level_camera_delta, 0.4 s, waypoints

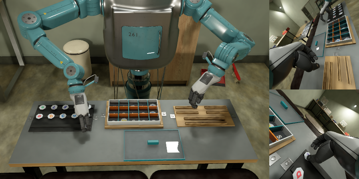R -191 755 642, 3 99 -12, 22 -13 -97, 32, tips 15 23 125, 23 70 125, 6 71 125. L 257 667 689, 0 100 0, 75 0 67, 12, tips 13 -33 124, 21 -61 125, 4 -61 125. Base. Camera 784, 1 66 75, 100 -1 0

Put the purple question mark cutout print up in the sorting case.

R498497515512500502501t500499500i500499500m500499500 L500500500500500500501t500500500i500500500m500500500 B500500500
